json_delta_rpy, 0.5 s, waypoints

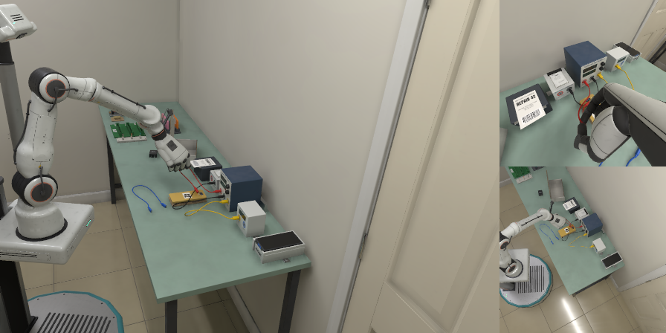R 486 427 132, -6 51 -86, 84 -44 -31, 0, tips 25 55 155, 26 75 157, 10 64 89, -15 61 79, -31 60 72. Base. Camera 762 -1201 962, 3 90 -44, 100 1 9

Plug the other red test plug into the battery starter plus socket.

{"arm": {"position": {"x": 35.1, "y": -15.5, "z": 37.5}, "rotation": {"roll": -1.8, "pitch": 3.6, "yaw": -11.0}, "thumb": {"thumb_x": -0.1, "thumb_y": 6.6, "thumb_z": -3.3}, "index": {"index_x": 1.1, "index_y": -6.5, "index_z": -3.5}, "middle": {"middle_x": 0.0, "middle_y": -0.5, "middle_z": 0.3}, "ring": {"ring_x": 0.4, "ring_y": 0.3, "ring_z": 0.4}, "little": {"little_x": 0.6, "little_y": 0.0, "little_z": 0.0}}, "base": {"forward": -0.1, "left": -0.1, "turn_left": 0.0}}
